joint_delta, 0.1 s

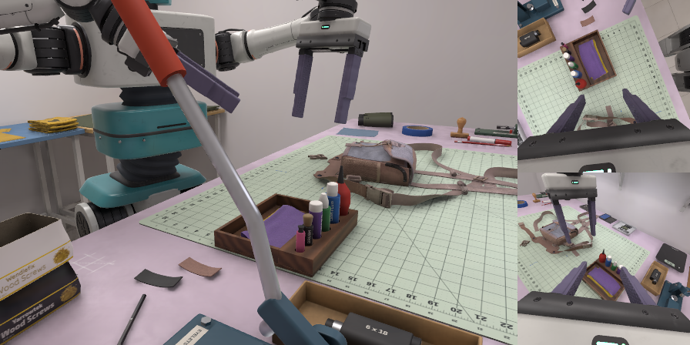R joints 94 65 -80 127 -94 47 18, 486 -97 229, 52 63 -58, 77 -64 0, 80. L joints 104 27 -86 79 -73 93 -36, 519 90 190, 0 -21 -98, -100 0 0, 90. Torso joints 383. Base. Camera 948 -475 291, -69 66 -30, 69 72 0

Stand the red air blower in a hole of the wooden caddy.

done
